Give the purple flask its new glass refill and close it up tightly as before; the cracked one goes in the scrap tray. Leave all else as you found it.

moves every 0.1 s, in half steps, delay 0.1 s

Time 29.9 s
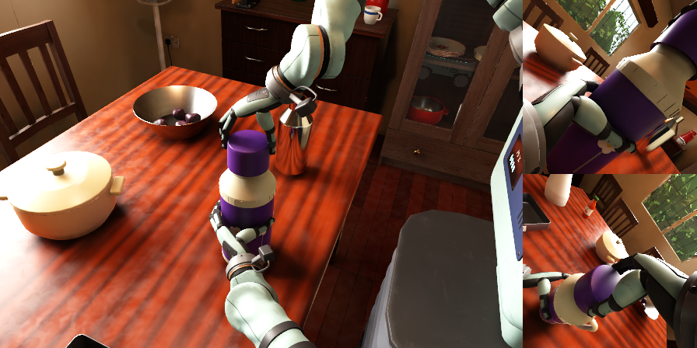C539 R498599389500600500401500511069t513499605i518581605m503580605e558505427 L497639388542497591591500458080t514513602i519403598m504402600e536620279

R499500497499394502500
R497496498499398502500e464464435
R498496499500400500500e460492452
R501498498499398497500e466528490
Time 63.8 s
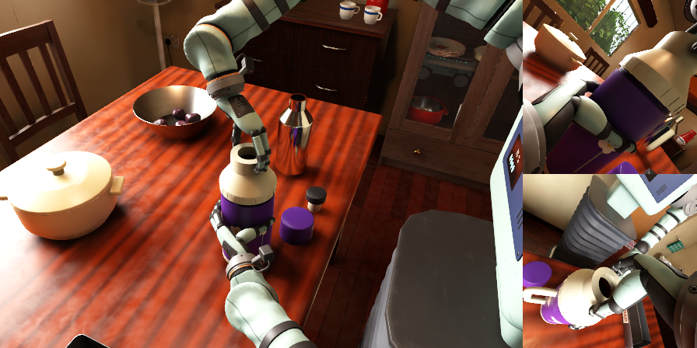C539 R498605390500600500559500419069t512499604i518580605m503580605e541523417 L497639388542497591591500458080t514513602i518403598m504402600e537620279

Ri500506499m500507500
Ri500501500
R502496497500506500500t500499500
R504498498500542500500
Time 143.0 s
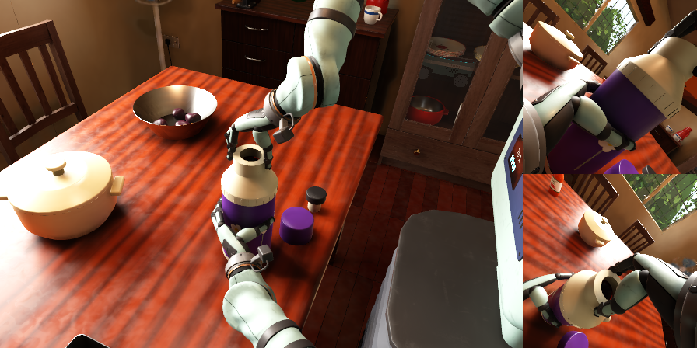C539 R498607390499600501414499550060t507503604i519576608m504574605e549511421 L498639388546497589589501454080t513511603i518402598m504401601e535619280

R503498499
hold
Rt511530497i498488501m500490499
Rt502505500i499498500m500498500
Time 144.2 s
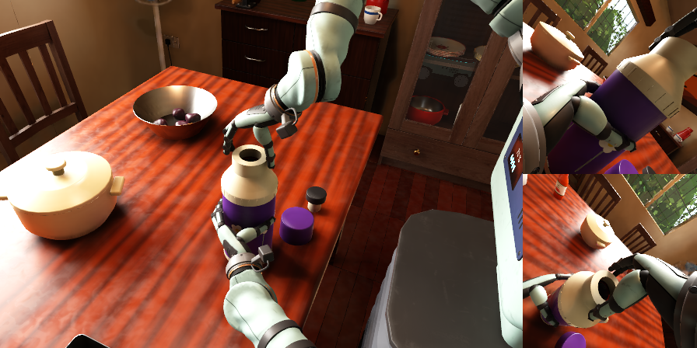C539 R498604390499600501413499550080t510494604i518587604m504585605e550509421 L498639388544497590590501456080t513512602i518402599m503402601e536620280

R556450542500488500500t501502501i500499502m500497500
R572474555498486499500i500493503
R577492561498486499500t500510502i500496501m500497500e604522579
R579500562500488500500t500501500i500501500m500499500e616540579
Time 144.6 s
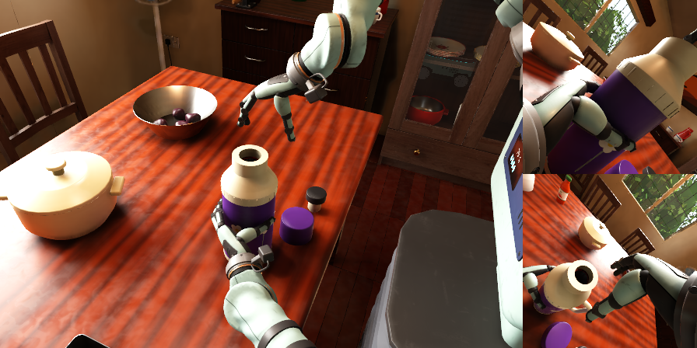C539 R508595398499600500409499543081t512493604i518590604m503585605e567504432 L498639388544497590590501456080t513512602i518402599m503402601e536620280

R577508561501486498500t500503500i500498501m500495500e623550567
R575522557501484498500t500501499i500492501e623560553
R567536554501484498500i500489501m500495500e610558537
R558552546500484500500t500502499i500494500e587550521
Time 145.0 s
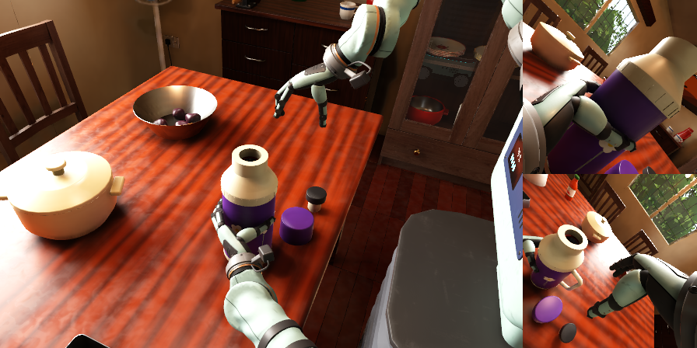C539 R525598412499600500405499532073t512498605i518585605m503581605e594515448 L498639388544497590590501456080t513512602i518402599m503402601e536620280

R549570538500484500500t500504500i500498500m500498500e562550515
R539582528501484498500t500512501i500493501m500495500e530546513
R529588522501484498500t501500500i500499500m500499500e498538511
R522592514500486500500t500497500m500501500e476538511 Lt500456500i499525506
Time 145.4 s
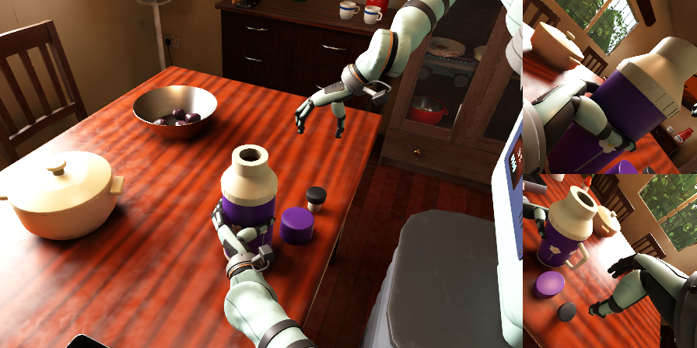C539 R535613422500600500402500520062t512503605i518578606m503577605e608526452 L498639388544497590590501456080t513512602i518402599m503402601e536620280

R516594508500488500500e466548511
R509594504500490500500e466562511
R504596501500490500500e465570506
R501596498500488500500
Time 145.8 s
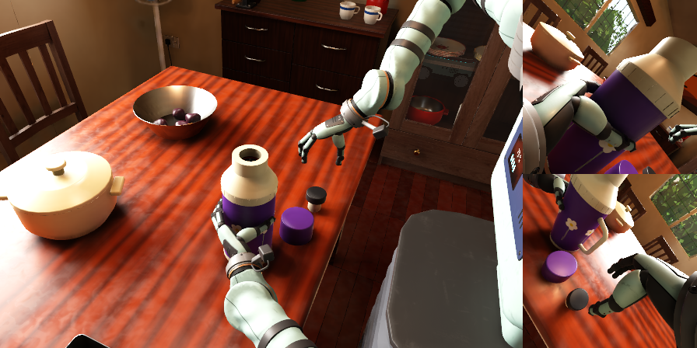C539 R539634424500600500401500510065t513501605i518578605m503578605e602536454 L498639388544497590590500456080t513512602i518402599m503402601e536620280

R501580498500490500500
R501540498500494500500
hold
R501496496
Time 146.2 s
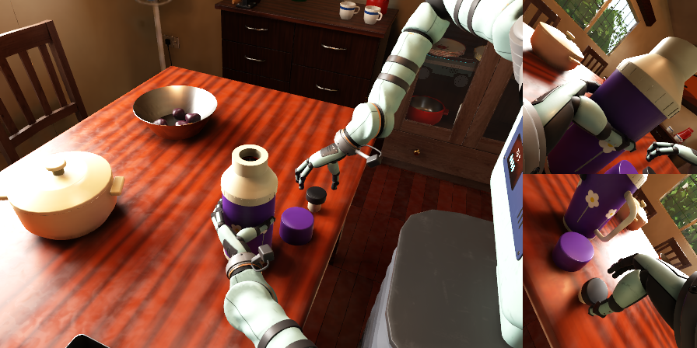C539 R539651425500600499400500503065t513500605i518578605m503578605e596549454 L498639388544497590590500456080t513512602i518402599m503402601e536620280

hold
hold
hold
hold
R501510498
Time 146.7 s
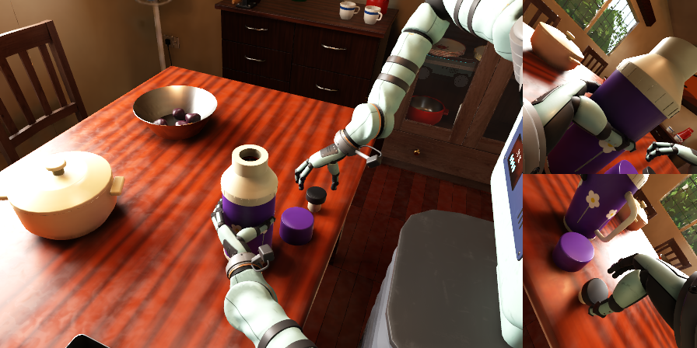C539 R539651424500600499400500503065t513500605i518578605m503578605e596549454 L498639388544497590590501456080t513512602i518402599m503402601e536620280

R503522499t500501500i500497500m500497500
R503526499t500503500i500495500m500495500
R503526499i500494500m500495500
R501514498t500503500i500495500m500495500
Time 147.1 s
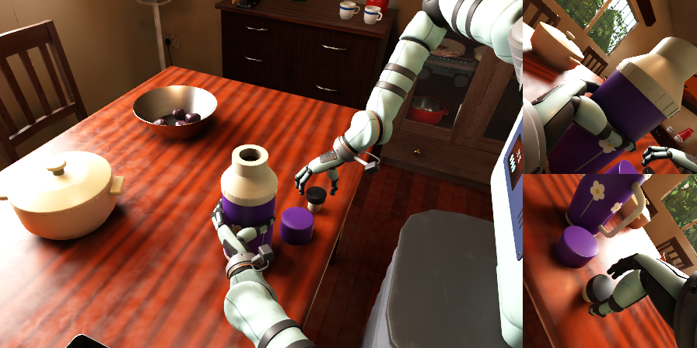C539 R539656425500600499400500503060t513502605i518575605m503575605e596553454 L498639388544497590590501456080t513512602i518402599m503402601e536620280

R501502498t500503500i500495500m500495500
Rt500503500i500495500m500495500
Rt500503500i500495500m500495500
Rt500503500i500495500m500495500
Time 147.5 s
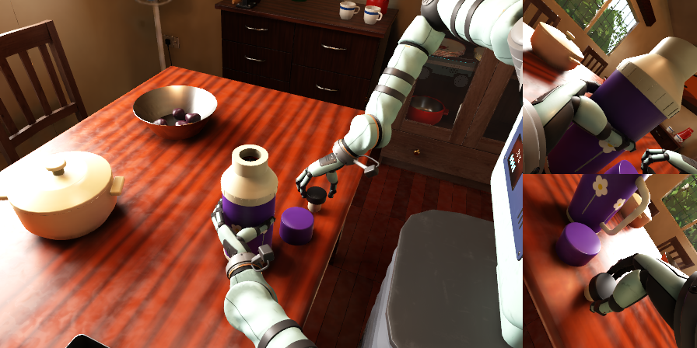C539 R539658425500600499400500503051t513505605i518568605m504569605e596555454 L498639388544497590590501456080t513512602i518402599m503402601e536620280

Rt500503500i500495500m500495500
Rt500503500i500495500m500495500
Rt500499500i500501500m500495500
Ri500501500m500498500
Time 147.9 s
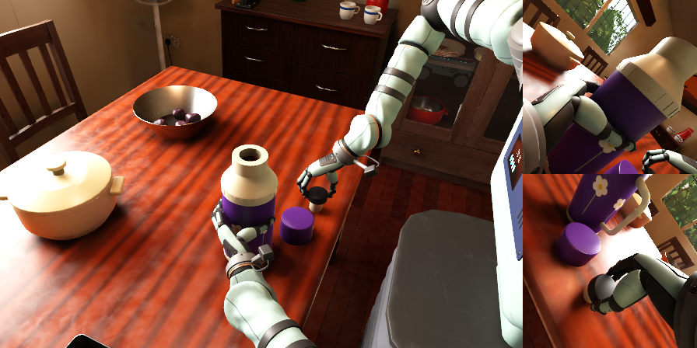C539 R539658425500600499400500503045t513506605i518564605m504564605e596555454 L498639388544497590590501456080t513512602i518402599m503402601e536620280

Rt500508499i500495499
Rt501518498i499489498m500497498
Rt501524497i499485497m500494498
R499490497m500493498
R501452496500492500500t501523496i500484497m500491498e505458503 Lt499456500i500524506
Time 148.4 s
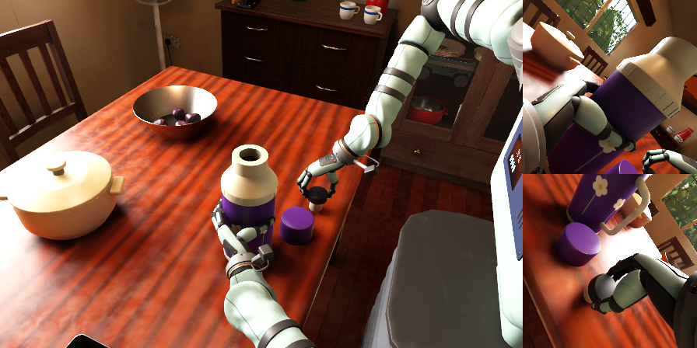C539 R539658425500600499400500503042t513509604i518564605m503563605e596555454 L498639388544497590590501456080t513512602i518402599m503402601e536620280

R502412497500486500500e517422504
R501392498500484500500e528410502
R501390498500482500500e533408493
R499392497500482500500e537416488
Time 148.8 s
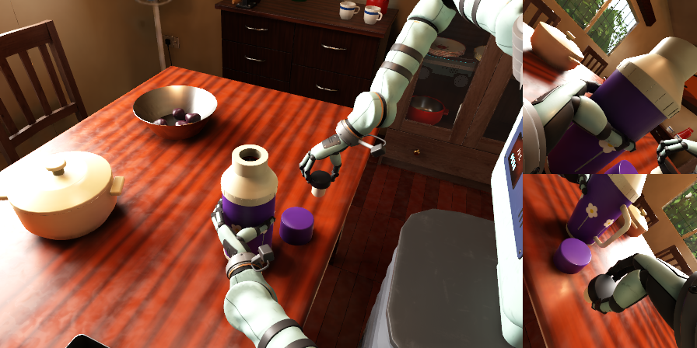C539 R539642425500600499400500495042t512509604i519563605m503562605e599541454 L498639388544497590590500456080t513512602i518402599m503402601e537619280

R498394496500484500500e546424485
R494400494500484500500e538434482
R493412493500486500500e525442481
R489416491500486500500e528460483
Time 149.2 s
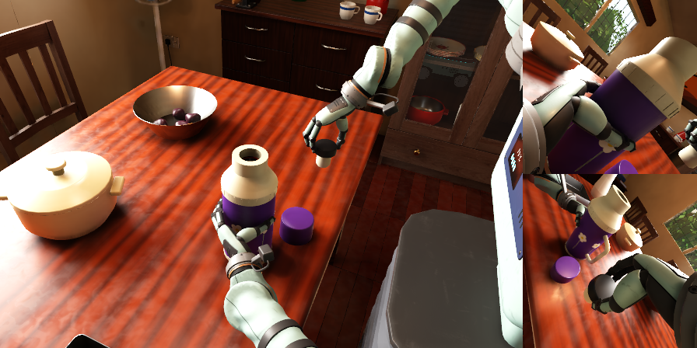C539 R539620424500600500402500482042t512509604i519563605m503562605e609524451 L498639388544497590590500456080t513512602i518402599m504402601e536620280

R484410484500484500500e538478487
R477404477500480500500e533488491
R464408467500476500500e505490496
R452416456498476499500e471486500
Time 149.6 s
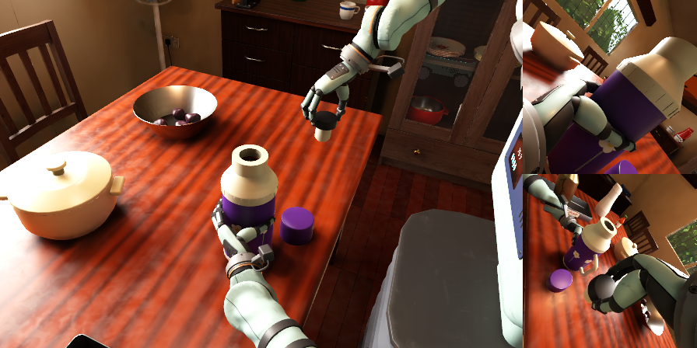C539 R535601422499600500405500470042t512509604i519563605m503562605e616518448 L498639388544497590590500456080t513512602i518402599m504402601e536620280

R439432447498476499500e441482502
R430452439500474500500e421476500
R424472433499476502500t503523497e402476492
R421484431499478502500
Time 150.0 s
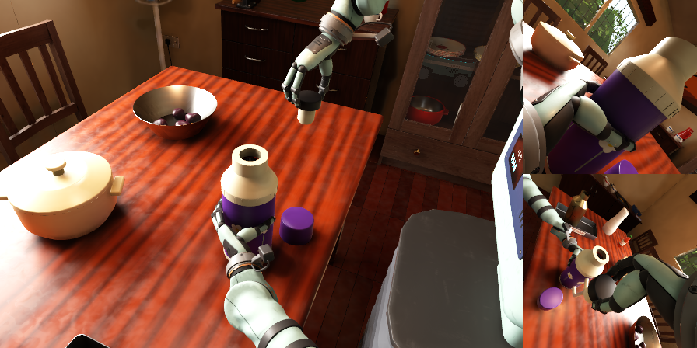C539 R522586411500600500412500452042t512509604i519563605m503562605e604514448 L498639388544497590590500456080t513512602i518402599m504402601e536620280

R421494431499482502500
R423504435499482502500
R431524442501480503500
R444534451501482503500
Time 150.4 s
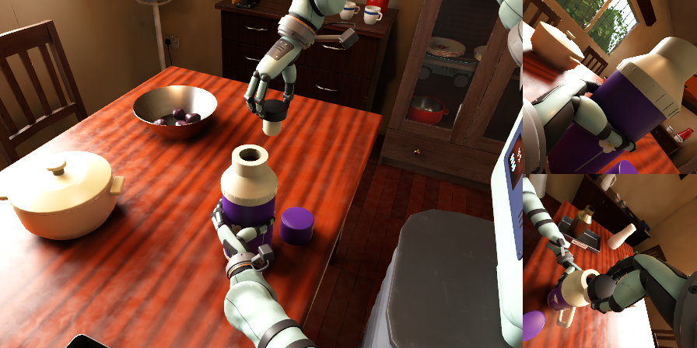C539 R505585396500600500421500439042t513508605i519563605m503562605e581512443 L498639388544497590590500456080t513512602i518402599m504402601e536620280

R470522473
R493506493500498500500
hold
R504498501
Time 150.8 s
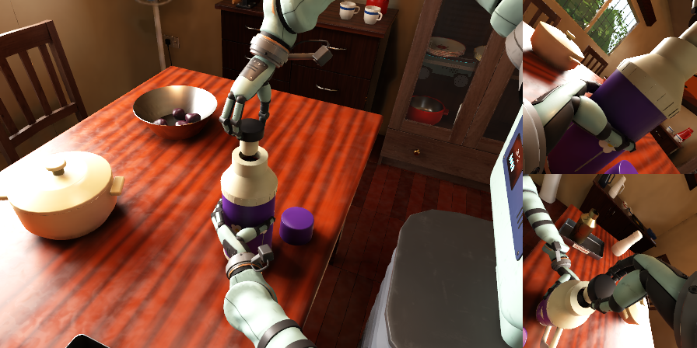C539 R497590389500600500426500432042t513508605i519563605m503562605e570516441 L498639388544497590590500456080t513512602i518402599m504402601e536620280

Rt501524496i498485496m501492498
hold
R501502498t502531493i499480495m501490497
R503512499t503541487i499474491m501486495
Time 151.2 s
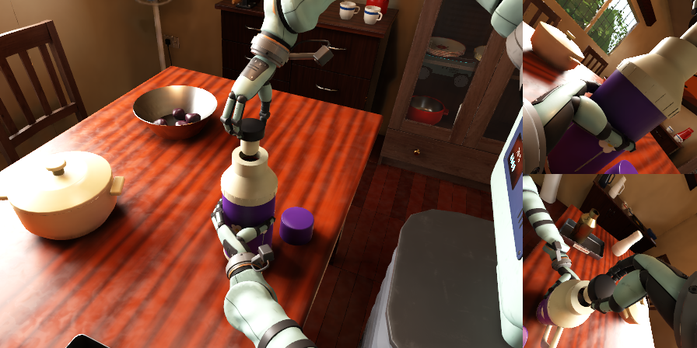C539 R497590390500600500426500432042t513508605i517563605m503562605e570516441 L498639388544497590590500456080t513512602i518402599m504402601e536620280

R504522501e491504496
R503528499t503542486i499472490m500484495e489508498
R501528498e488514499
R501522498
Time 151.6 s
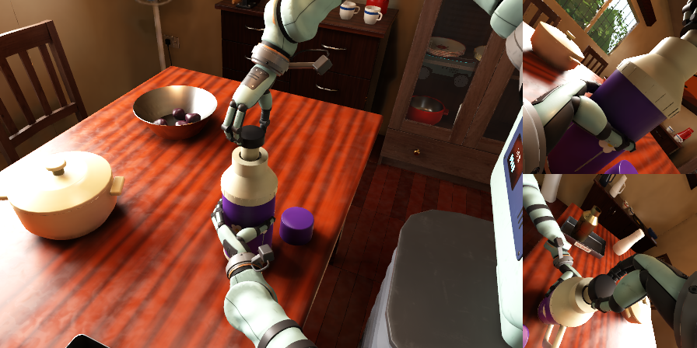C539 R498595390500600500426500432041t513509605i515563605m503562605e569517440 L498639388544497590590500456080t513512602i518402599m504402601e536620280

R502518497
R502516497
R503516499 Lt500455500
R503520499t501542486
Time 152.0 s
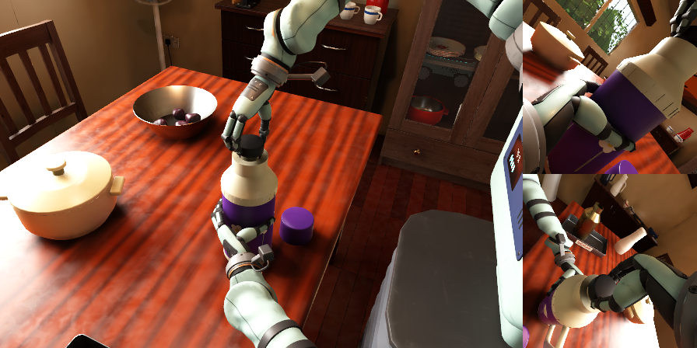C539 R498599390500600500426500433041t514509605i514563605m502561605e567519440 L498639388544497590590500456080t513511602i518402599m504402601e536620280

R501520498
R501520498
R501518498t500542486
R503518499t503543486
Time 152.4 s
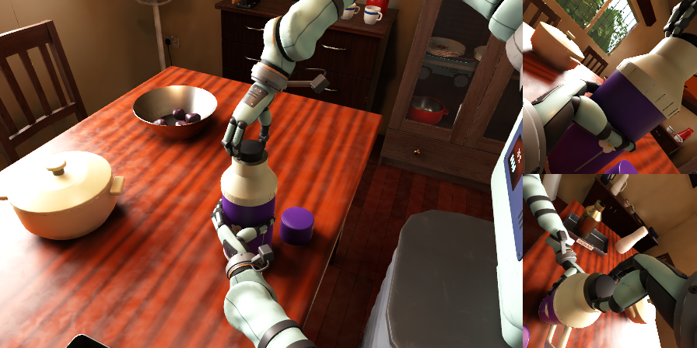C539 R498602390500600500426500433041t514508605i514562605m502561605e566520440 L498639388544497590590500456080t513511602i518402599m504402601e536620280

R502518501500500500500
hold
hold
R502508501
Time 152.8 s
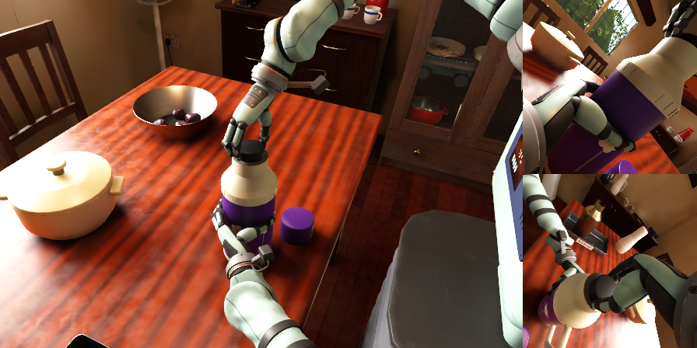C539 R498602390499600500426499433041t514508605i514562605m502560605e566520440 L498639388544497590590500456080t513511602i518402599m503401601e536620280

R502500501t502534492i502479495m502489497
R503498499t500512499i501493499m501496499
R503500499t500499500i499500500m500501500
Rt500498500i499501500
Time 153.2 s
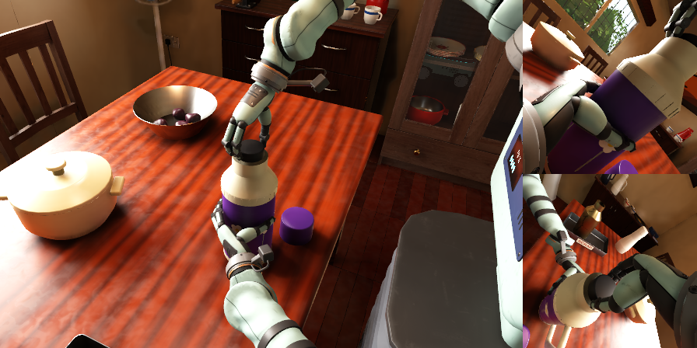C539 R498602390500600500426500433042t514507605i515563605m502561605e566520440 L498639388544497590590500456080t513512602i518402599m504402601e536620280

Rt500498500i499501500m500502500
Rt500498500i500502500m500502500
R501494498t499497500i500505500m500507500
R501476498t499495500i502513500m501512500
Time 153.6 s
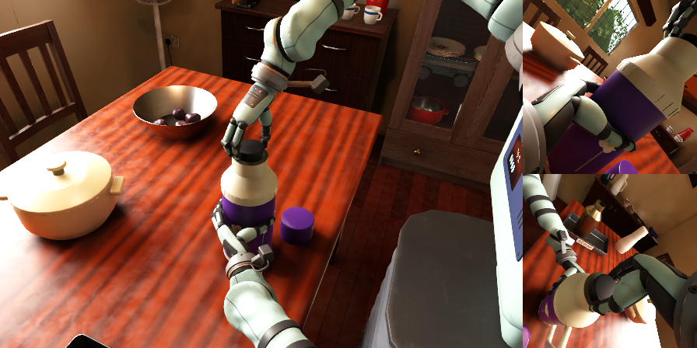C539 R498602390500600500426500433048t514504605i514565605m502564605e566520440 L498639388544497590590500456080t513512602i518402599m504402601e536620280

R506458499500498500500t499501500i503508500m501507500
R521448504500490500500t499498500i503509500m501509500
R537448513500482500500
R551466522500480500500t500492500i501509500m501510500
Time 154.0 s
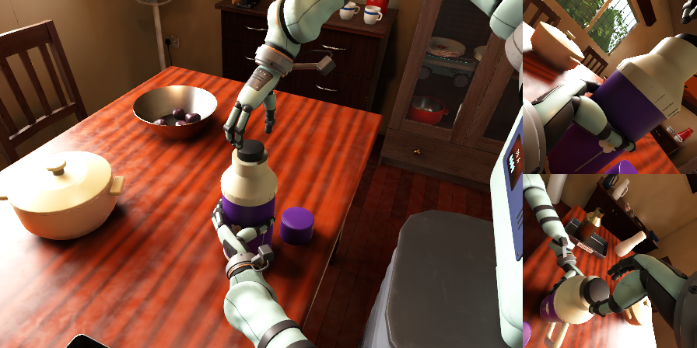C539 R501593391499600500430499429061t513502605i516577605m503575605e571519442 L498639388544497590590500456080t513512602i518402599m504402601e536620280

R558490524500482500500t500498500i501502500m501503500e552510523
R558504524500484500500t500494500i501506500m501506500
R553510521501484498500t500497500m500504500
R546520518499482497500t500492498i500508498m500509499
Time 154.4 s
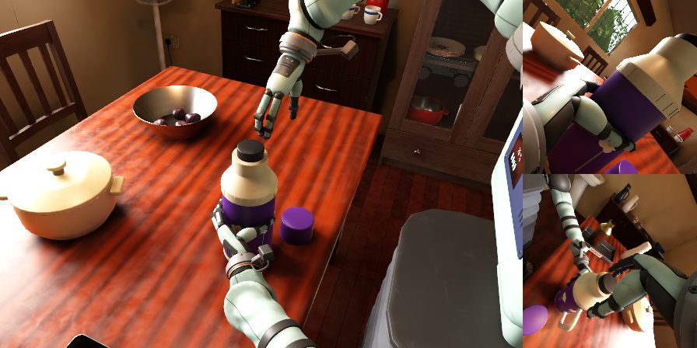C539 R512592397499600500440499420075t513495605i518584606m504582606e583520448 L498639388544497590590500456080t513512602i518402599m504402601e536619280

R542528516499482497500t500497500i500502500m500504500
R544550517500478500500t500494498i500504498m500507499 Lt501455499i499523506
R544572517500474500500m500504499
R534588513501474498500
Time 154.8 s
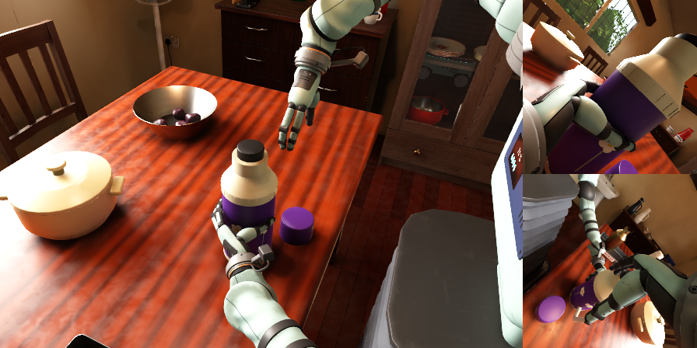C539 R522601401499600499453499412081t513490603i518589604m503590605e590526451 L498639388544497590590500456080t513511602i518402599m504402601e536619280

R522598507501474498500e475550505
R511602502500476500500e464558500
R503604499502478501500e459566497
R501602498502478501500
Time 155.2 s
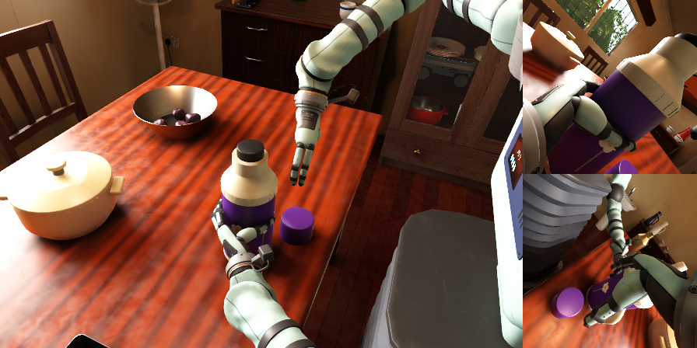C539 R526624404500600499471499404081t513487602i518591603m503592604e586538452 L498639388544497590590500456080t513511602i518402599m503402601e536620280

R502602497502478501500
R502602497502478501500
R501596498502478501500e468574479
R501556498502486501500
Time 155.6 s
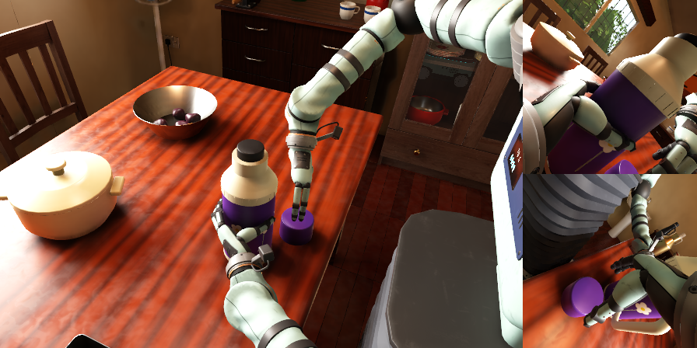C539 R526647403500600499488499401081t513487602i518591603m503592604e579556450 L498639388544497590590500456080t513511602i518402599m504402601e536620280

hold
R502498497
R501496498
hold
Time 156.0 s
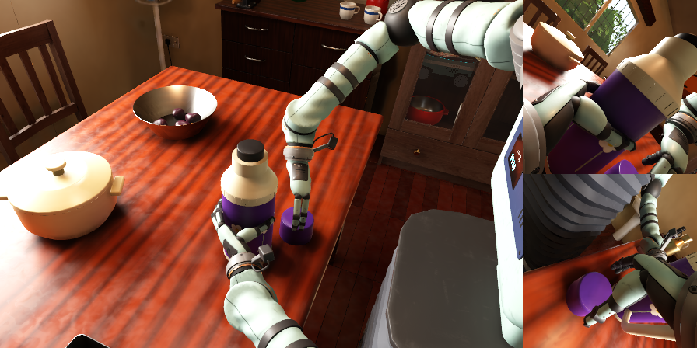C539 R526652403500600500492500400081t513487602i518591603m503592604e576561448 L498639388544497590590501456080t513511602i518402599m504401601e537620280

hold
R501514498
R501530498t500504501i500498501m500498501
R501536498t500506502i500496502m500495501
R501532498t500505502
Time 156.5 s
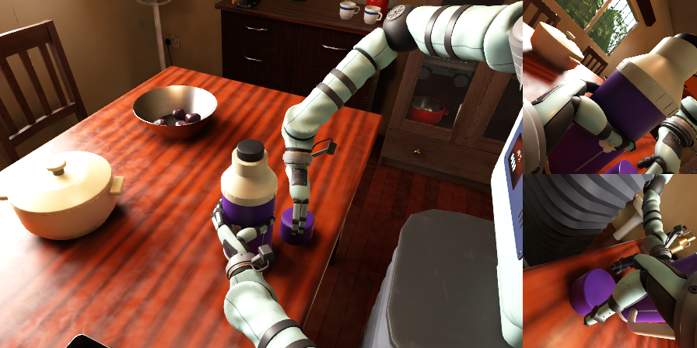C539 R526657404500600499492499400081t513489603i518590603m503591605e576564447 L498639388544497590590500456080t513511602i518402599m503401601e537620280

R501518498500500500500t500502501i500497501m500496500
Rt500502500i500497501m500494500
Rt500501500i500494500
Rt500499500i500494500m500494500
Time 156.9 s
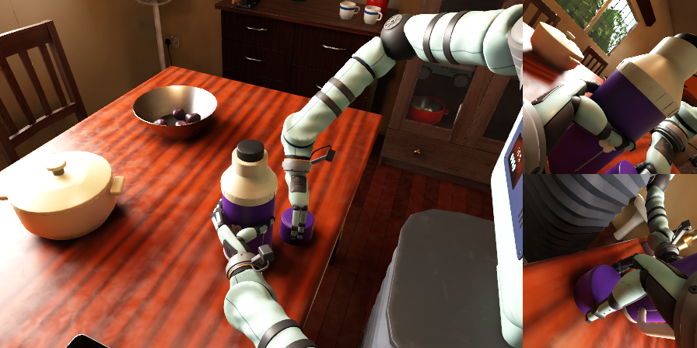C539 R526661404500600499492499400079t513493604i518586605m504584605e575568446 L498639388544497590590501456080t513511602i518402599m503401601e537620280

Rt500499500i500495500m500494500
Ri500495500m500495500
Ri500494500m500499500
Rt500503501i500499500
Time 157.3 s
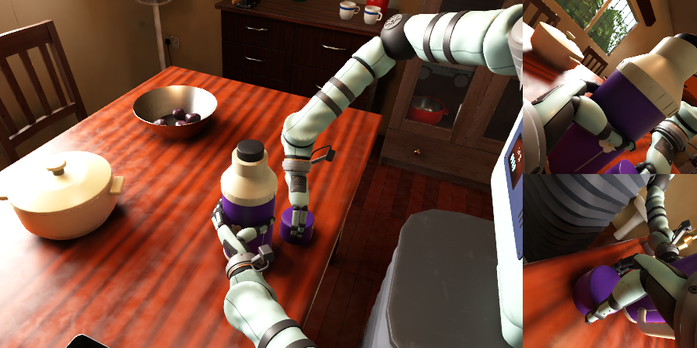C539 R526661404500600499492499400076t512491604i518579605m504579605e575568446 L498639388544497590590501456080t513511602i518402599m503401601e537620280

Rt500514503i500495501m500496500
Rt501526503i500488501m500492500
Rt501532502i499481500m500489499
Rt501528501i499480500m500488499
Ri499479500m500487499
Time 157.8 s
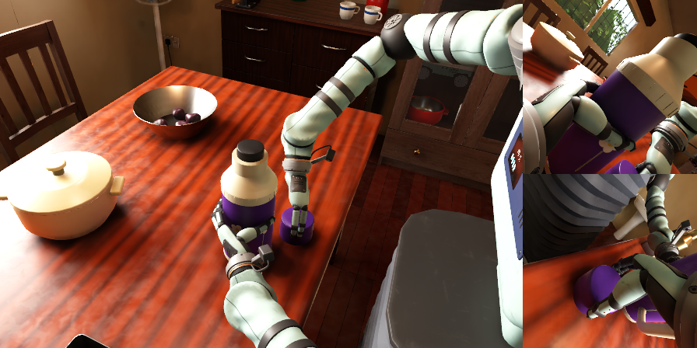C539 R526661404500600499492499400070t513497605i518580605m503579605e575568446 L498639388544497590590501456080t513511602i518402599m503401601e537620280

hold
Rt500526501
Re514518500
Re532540499
Re541552496
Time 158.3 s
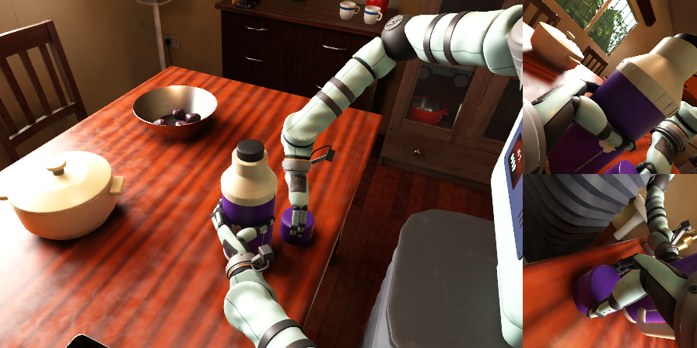C539 R526661403500600499492499400069t513497605i518579605m503579605e577569446 L498639388544497590590500456080t513511602i518402599m503401601e537620280

Re543558490
Re540560483
Re537562477
R501498496e536564471
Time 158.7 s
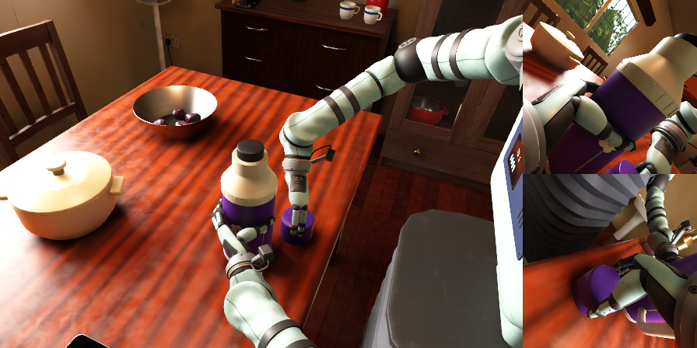C539 R526660404500600499492499400069t513497605i518579605m503579605e586581444 L498639388544497590590501456080t513511602i518402599m503401601e536620280

Re530564465 Lt499455499m501519503
Re528566458
Re523566451
R501490498e516558451
